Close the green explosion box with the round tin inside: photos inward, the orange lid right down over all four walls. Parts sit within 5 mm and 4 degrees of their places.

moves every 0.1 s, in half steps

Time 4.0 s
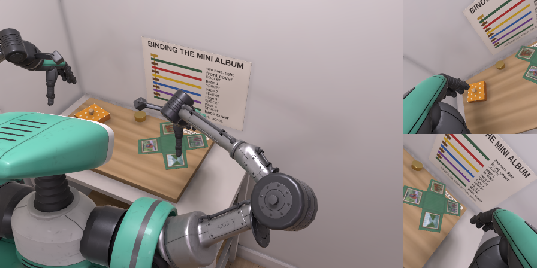C541 R490669434500600500526500597096t515488623i521606624m504606625r487607622l472604602e537621343 L397650466501600500474501403096t515512623i521394624m504394625r487393622l472396602e319643421

hold
R502498499
R507496500501502502500
R516492498502506503500
R528488497504508502500e508512481
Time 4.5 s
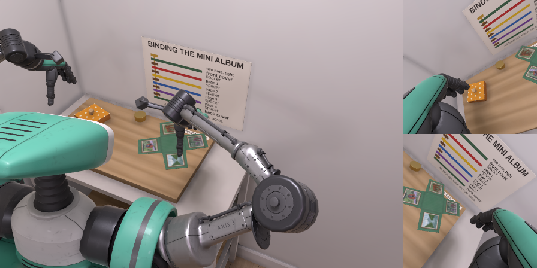C541 R492669434498600500527500596096t515488623i521606624m504606625r487607622l472604602e538622342 L397650466501600500474500403096t515512623i521394624m504394625r487393622l472396602e319643421

R539484495505510504500e509518473
R548482494508514507500e513526467
R554482491507516510500e516536465
R559480488509518511500e519542465
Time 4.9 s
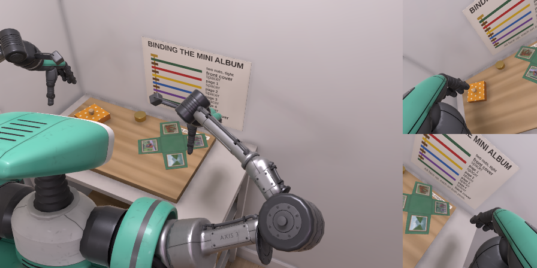C541 R501665433494600506536497593096t515488623i521606624m504606625r487607622l472604602e540628335 L397650466501600500474501403096t515512623i521394624m504394625r487393622l472396602e319643421

R560484487509518511500e522552466
R559486485508516514500e521558469
R553494487508514517500e522566476
R546498490507512520500e522572486
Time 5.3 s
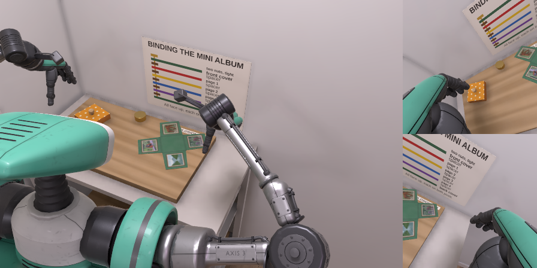C541 R512663431484598513547496588096t515488623i521606624m504606625r487607622l472604602e545640329 L397650466501600500474500403096t515512623i521394624m504394625r487393622l472396602e319643421

R536506495506508518500e523580497
R523510500505502519500e521582511
R506512508503498518500e518574527
R489512516502494516500e515570539 Le502500499
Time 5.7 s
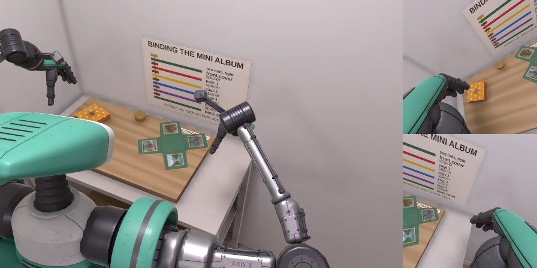C541 R516664431471594517549499587096t515488623i521606624m504606625r487607622l472604602e550657331 L398650466501600500474501403096t515512623i521394624m504394625r487393622l472396602e319643421

R474512522503488513500e513566553
R457506530502484509500e509556568
R444506533499480506500e505546579
R433496534500478500500e500530586
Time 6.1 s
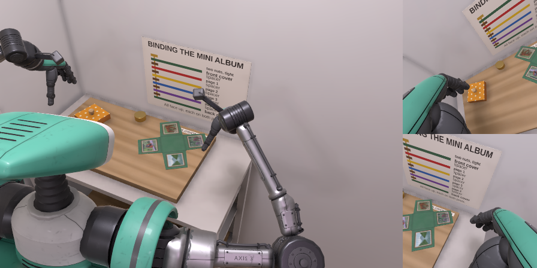C541 R507665437463592515539501592096t515488623i521606624m504606625r487607622l472604602e551669345 L398650466501600500474501403096t515512623i521394624m504394625r487393622l472396602e319643421

R425494530499476496500e494516590
R418488528500476490500e490498589
R418488525500476487500e484486585
R419488519501478482500e481478580
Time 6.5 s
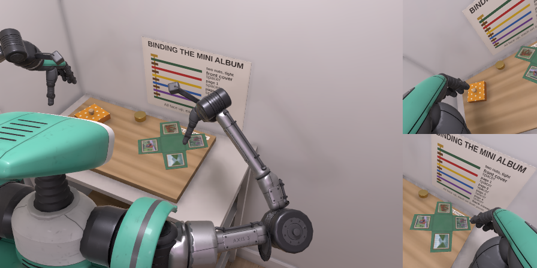C541 R491664442467594508522500597096t515488623i521606624m504606625r487607622l472604602e549669364 L397650466501600500474501403096t515512623i521394624m504394625r487393622l472396602e319643421

R424488516501480479500e477470575
R429488509501482479500e475466567
R436488506501484479500e475464557
R445490504501486479500e477460545
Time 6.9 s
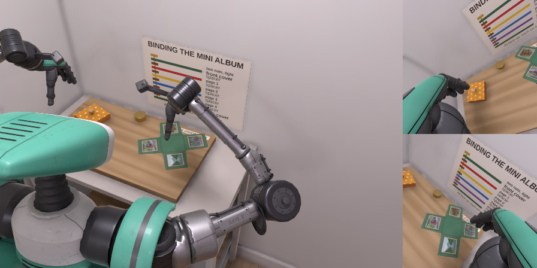C541 R477662445482598505509497600096t515488623i521606624m504606625r487607622l472604602e544663378 L397650466501600500474500403096t515512623i521394624m504394625r487393622l472396602e319643421

R454492502503488480500e476464538
R464494500502492483500e481468527
R473494501502494486500e483470521
R482496499503496490500
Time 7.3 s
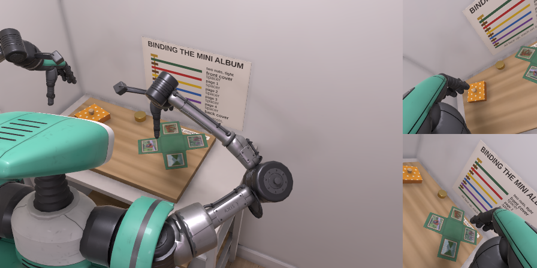C541 R469661445494600505502495600096t515488623i521606624m504606625r487607622l472604602e540655384 L397650466501600500474501403096t515512623i521394624m504394625r487393622l472396602e319643421

R489498499501498494500
hold
hold
R500500500
hold
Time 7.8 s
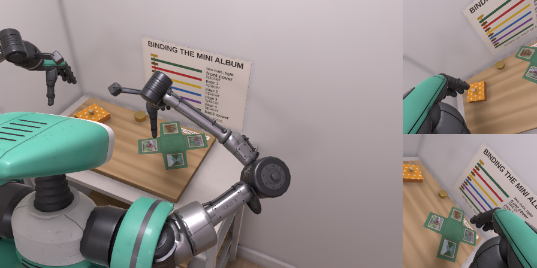C541 R468660445497600506501494600096t515488623i521606624m504606625r487607622l472604602e539654386 L397650466501600500474500403096t515512623i521394624m504394625r487393622l472396602e319643421

hold
B499499494
B498498482
B497496468
B496494455
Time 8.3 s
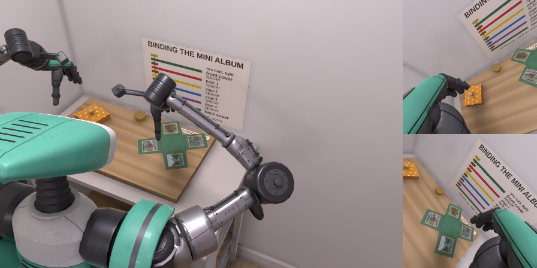C541 R473660442497600506505494600096t515488623i521606624m504606625r487607622l472604602e541654379 L403650467501600500470500405096t515512623i521394624m504394625r487393622l472396602e323643425

L503498498 B494493444
B492492434
B492491428
B492490423
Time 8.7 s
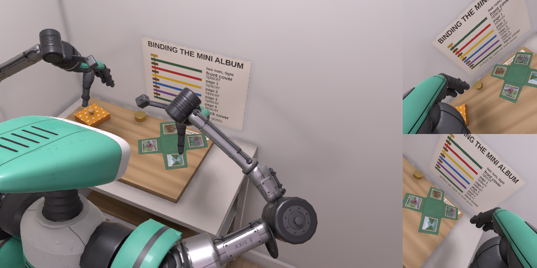C541 R492660427498600506523494597096t515488623i521606624m504606625r487607622l472604602e548654353 L429650464501600500453500412096t515512623i521394624m504394625r487393622l472396602e342643438

B491490422
B491491423
B492491427
B493492433
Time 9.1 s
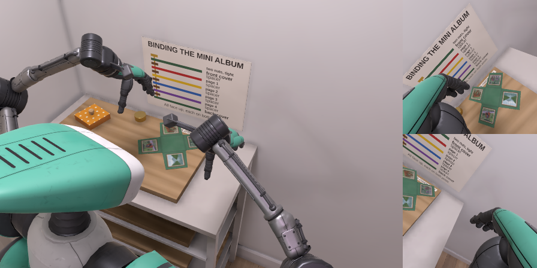C541 R512660404500600507544494590096t515488623i521606624m504606625r487607622l472604602e550654320 L458650454501600500435500424096t515512623i521394624m504394625r487393622l472396602e368643448

B494493442
B495495454
B497496466
B498497480
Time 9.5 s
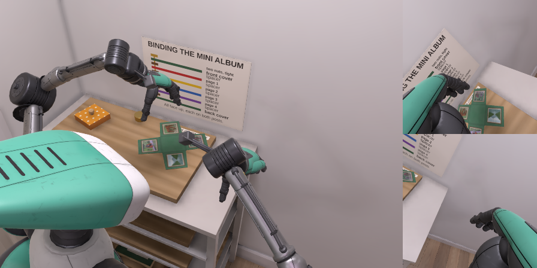C541 R521660388501600507556494582096t515488623i521606624m504606625r487607622l472604602e547654299 L475650445501600500425500434096t515512623i521394624m504394625r487393622l472396602e385643452

hold
hold
hold
hold
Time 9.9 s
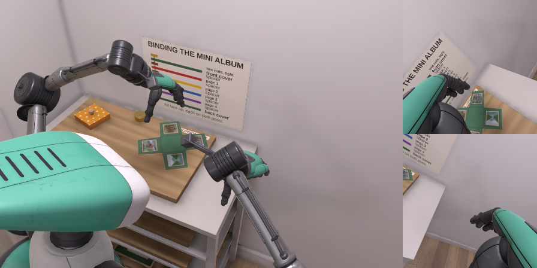C541 R522660386501600507557494582096t515488623i521606624m504606625r487607622l472604602e547654297 L476650444501600500424500435096t515512623i521394624m504394625r487393622l472396602e386643452

hold
hold
hold
Li499500500m500513500r500505501
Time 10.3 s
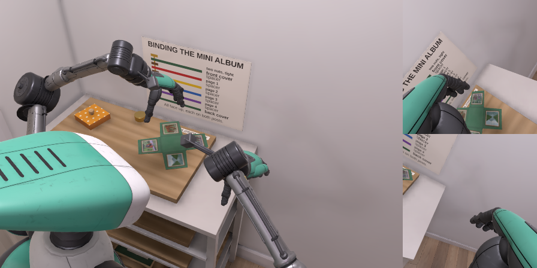C541 R522660386501600507557494582096t515488623i521606624m504606625r487607622l472604602e547654297 L476650444501600500424500435096t515512623i521394624m504394625r487393622l472396602e386643452

Li497500500m500539491r500528499l501515506
Li495500500m501557468r501560478l505546502
Li495500500m502548453r502560452l507564478
Lm502524459r503536447l506549454
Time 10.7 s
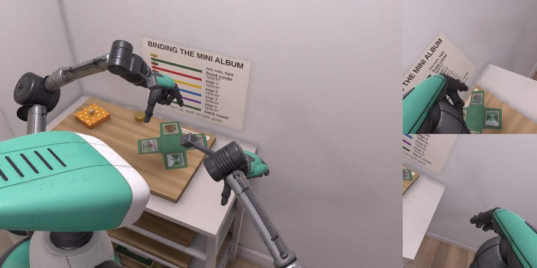C541 R522660386501600507557494582096t515488623i521606624m504606625r487607622l472604602e547654297 L476650444501600500424500435072t515512623i516395624m505454588r490458589l477453595e386643452

Lm501506478r502509465l503521458
Ll500501477
Ll500498494
Lm500500499r500500499l500499497
Rt502501500i500501500 Ll501500498
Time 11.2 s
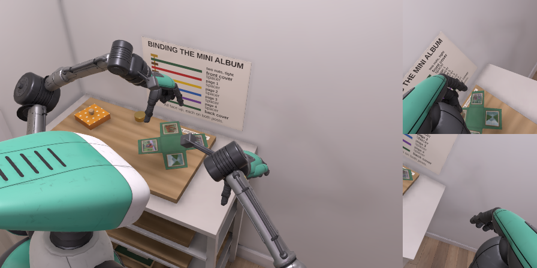C541 R522660386501600506557494582096t515488623i521606624m504606625r487607622l472604602e547654297 L476650444501600500424500435072t515512623i515395624m506456575r490460567l478461561e386643452

Rt524515503i501509496m500505499r500501500
Rt552545494i502520490m500517497r499510496l499503498
Rt558574475i505535475m500530490r498521491l496505496
Rt531590456i505532474m500538481r496526486l491512490
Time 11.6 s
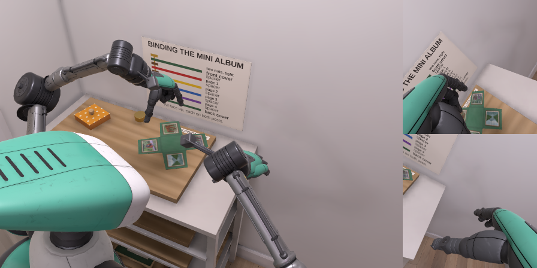C541 R522660386501600506557494582074t574541612i524630611m504629620r486622616l470606601e547654297 L476650444501600500424500435072t515512623i515395624m506456574r490460566l479461560e386643452

Rt495575457i504519482m500529481r496526482l489518483
Rt480545473m501515488
Rt484518490i501503497m501503496r499506495l496505494
Rt492503501i501497503m500485511r500495504l499502498
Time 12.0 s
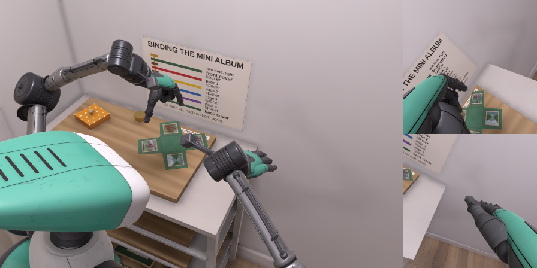C541 R522660386501600507557494582030t561600576i527641601m505650605r483641602l461619590e547654297 L476650444501600500424500435072t515512623i515395624m506456574r490460566l479461560e386643452

Rt492493510i502485512m500434521r502463520l501486510
Rt486486515i502474518m501397490r505414506l508447513
Rt478481514i502480514m501409449r507404463l515420487
Rt481485508i501488507m502452444r505435439l514434457
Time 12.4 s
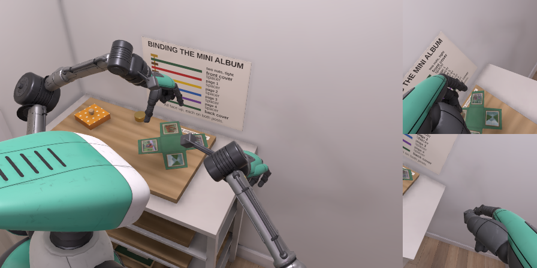C541 R522660386501600506557494582000t542585593i529617618m506542586r489543594l470550595e547654297 L476650444501600500424500435072t515512623i515395624m506456574r490460566l479461560e386643452

Rt486491504i500492504l511470452
Rt495497501i499493503
Rt499498501m500501494r500501494
Rt500498501l500501497
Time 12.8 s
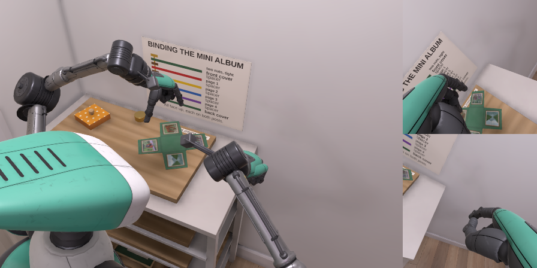C541 R522660386501600506557494582000t533579595i529610621m506540566r490537559l478537556e547654297 L476650444501600500424500435072t515512623i515395624m506456574r490460566l479461560e386643452

Rt500498500
hold
Rt499500499
hold
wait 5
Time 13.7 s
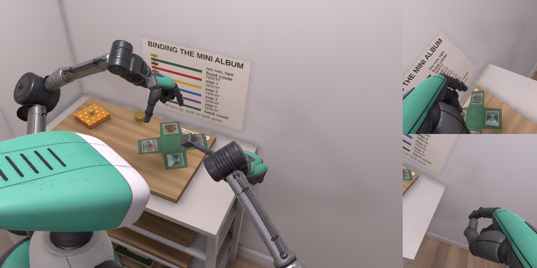C541 R522660386501600506557494582000t532578594i528610622m506540564r490538559l478538554e547654297 L476650444501600500424500435072t515512623i515395624m506456574r490460566l479461560e386643452

R491512514502496499500 L497514515500494500500t500495502i500510502
R482526532502490499500 L496530534500488500500t500490501i500516500
R470542553503484498500 L493548556497482500500t500489501i500516497
R465554567506480498500 L489562571497478500500t500489500i500512491
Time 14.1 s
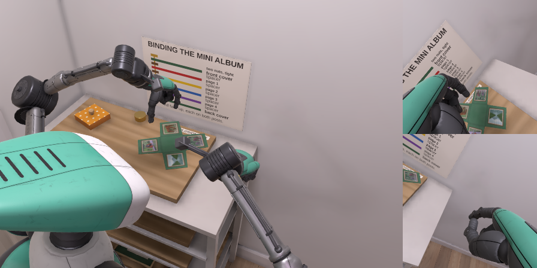C541 R518667394501600508550492586000t532578594i528610622m506540564r490538559l478538554e547656302 L475657452501600498430500428053t515502624i515412623m506456574r490460566l479461560e384646452

R460562576506478498500 L485570579497474500500t500490496
R458564577506476498500 L486572581497472500500t500489489i500504492
R457564578508476497500e495528549 L488572583497472500500t500490487i500503494
R458564577508476497500 L489574581499472498500t500490497i500506498m500500499r500500499l500500499
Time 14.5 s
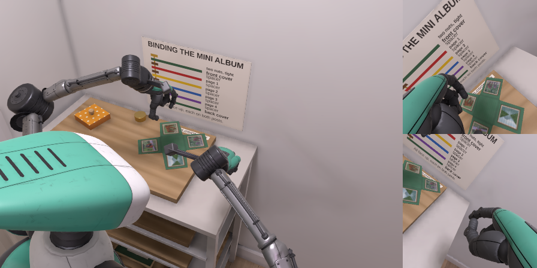C541 R509680410501599513535488593000t532578594i528610622m506540564r490538559l478538554e547663312 L472672469501600496446498416036t516488614i515419613m506456574r490460566l479461560e379653452

R458564577508476497500 L488572580499472498500t499501500i500501497m500501500r500500499
R457564578509476498500 L486572581497472500500t500500496i500500498m500501500r500499500
R457566578509476498500 L488574583498472501500t500495495i501504499m500500499r500500499e496514501
R458566577508476497500 L488572583500472500500t500500496i500500499m500499500r500500501e501508502
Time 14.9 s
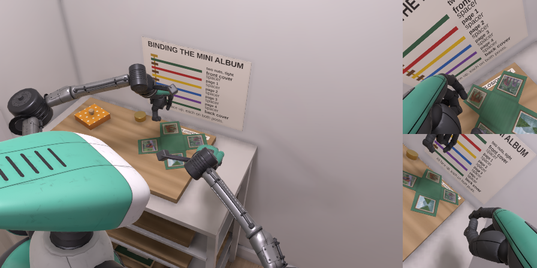C541 R499693427500599517518483597000t532578594i528610622m506540564r490538559l478538554e544670323 L470688487502600495463496407030t515485611i516422611m506457573r490460565l479461559e377658452

R458564577508476497500 L488572583499474498500t500499501i500503499r500501500
R458564577508476497500 L488574580497474500500t500503498i500497499m500500501r500500501
R460564579509476498500e470530550 L490576579497472500500t500501498i500498500
R460566576509476498500e466528548 L492576572499472498500
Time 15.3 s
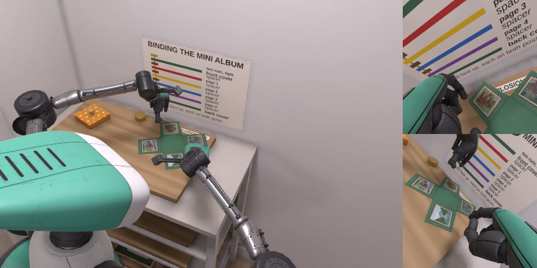C541 R490706443498598521500479598000t532578594i528610622m506540564r490538559l478538554e538676335 L467704503503600493482494402033t515486610i516420611m506456574r490460566l479461559e380660453

R467568563506478498500e469530539 L492582549500476500500
R475568547506480498500e475532527 L495580524500480500500
R488566524506484498500e487532510 L499564506500486500500
R497558510504488499500 L501538502502490499500
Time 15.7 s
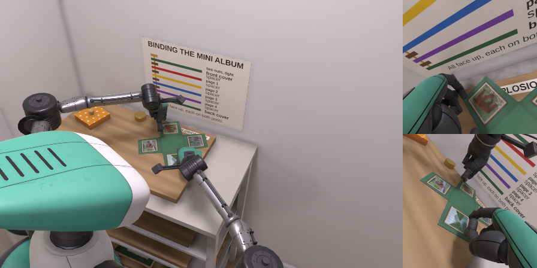C541 R485720451496597524487476596000t532578594i528610622m506540564r490538559l478538554e533682341 L466719508504600493495493400033t515487609i516420611m506456574r490460566l479461559e383663455

R503546500504492499500 L502516499
R502532499
R500518497502498499500
R500506500500498500500
